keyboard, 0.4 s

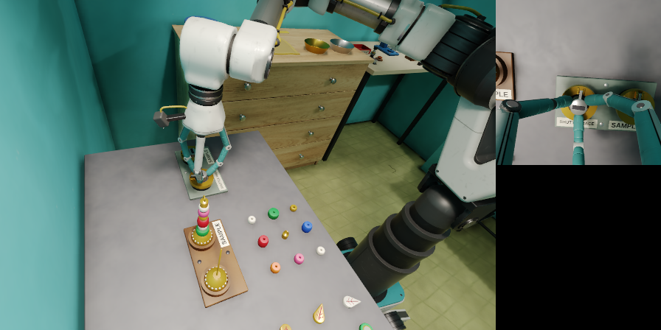R -40 451 412, -1 100 0, 5 0 100, 20, tips 0 -16 199, 15 8 199, -14 9 199. Base. Camera 493, 11 70 71, 99 -15 0

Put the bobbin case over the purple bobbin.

> d1 r2 w1 z6 thumb 0 -6 1 index 8 4 2 middle -7 4 2
